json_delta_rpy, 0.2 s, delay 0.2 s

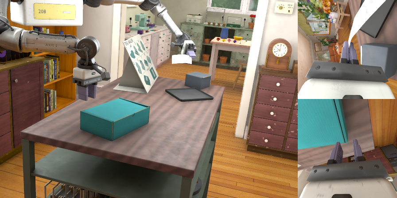R 598 -123 1007, 0 0 -100, 29 -96 0, 30. L 326 733 1046, 85 -37 -38, -34 15 -93, 0. Base. Camera 1574 -707 1371, -71 64 -31, 65 76 8

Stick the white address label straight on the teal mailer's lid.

{"base": {"forward": 17.4, "left": -32.7, "turn_left": 2.6}}
